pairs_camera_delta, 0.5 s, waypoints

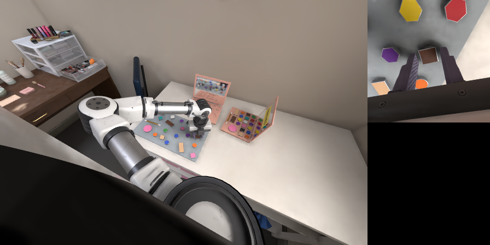R 81 77 701, 1 61 79, 100 -8 5, 36. Base. Camera 622, 0 -62 -78

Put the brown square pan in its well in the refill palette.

position x=+0 y=-14 z=-13 rotation rx=+0.0 ry=+0.3 rz=+0.4 grip=-15 | base forward=+0 left=+0 turn_left=+0.0
